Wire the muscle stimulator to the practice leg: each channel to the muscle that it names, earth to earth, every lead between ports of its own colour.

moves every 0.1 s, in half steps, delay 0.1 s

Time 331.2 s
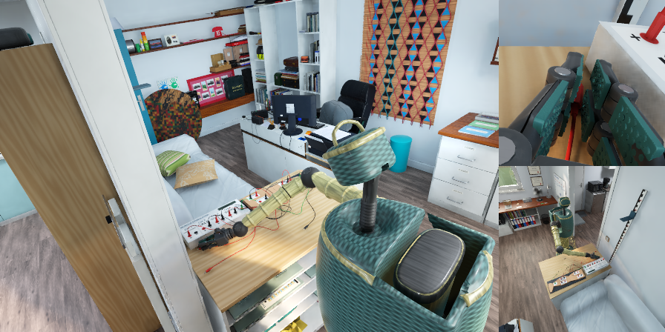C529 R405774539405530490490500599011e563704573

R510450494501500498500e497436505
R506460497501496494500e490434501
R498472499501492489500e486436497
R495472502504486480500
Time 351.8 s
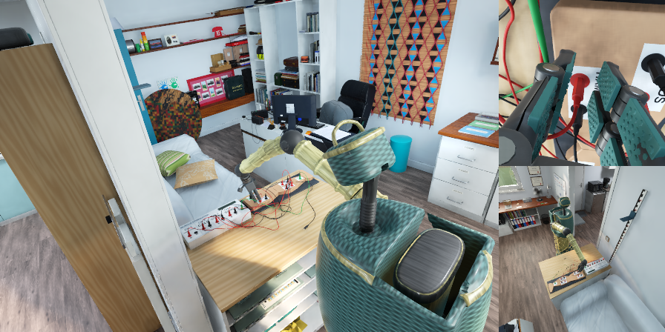C529 R483759621526596506470502595024e538637548

R533420457490492531500e609396510
R548432446488490534500e633402516
R558448441485490535500e648418522
R564460437485492535500e656440527
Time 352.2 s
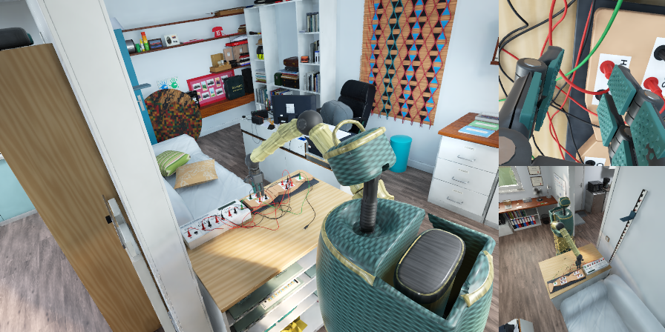C529 R491744611503600501464501593044e559616549

R570472436485492535500e665462532
R573482438483490534500e670484535
R572490439484490532500e671506537
R571496441483490532500e670524536
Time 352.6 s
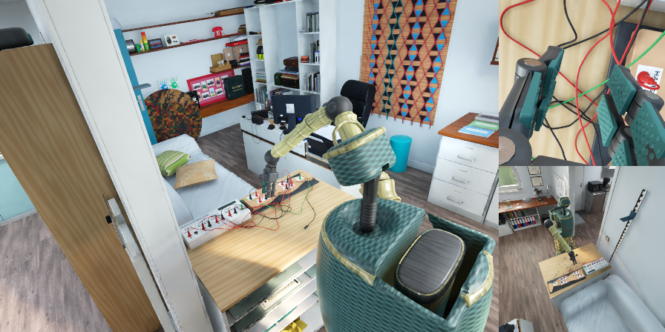C529 R506739598478597490457500590044e593606554

R572502439483490532500e655530526
R576508441482490533500e640532515
R576514441480490532500e628538511
R575520443480490532500e624548511
